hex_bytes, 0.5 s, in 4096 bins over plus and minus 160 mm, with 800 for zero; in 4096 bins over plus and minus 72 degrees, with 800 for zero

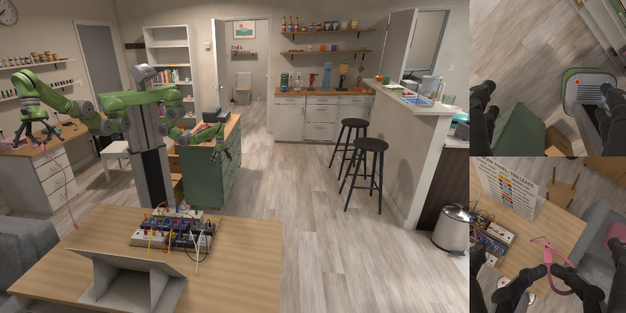R -825 378 1003, 12 95 -30, -93 0 -36, 126, tips 18 -83 142, 18 82 143, -18 10 145, -18 -8 143. L -127 835 1699, 0 100 0, -82 0 -58, 126, tips 18 74 147, 18 -74 147, -18 -74 147, -18 74 147. Base. Camera 1775, -2 43 90, 100 4 0

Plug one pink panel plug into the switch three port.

80080080080080080000D800800800800800800800800800800800800800800800800800800000800800800800800800800800800800800800800800800
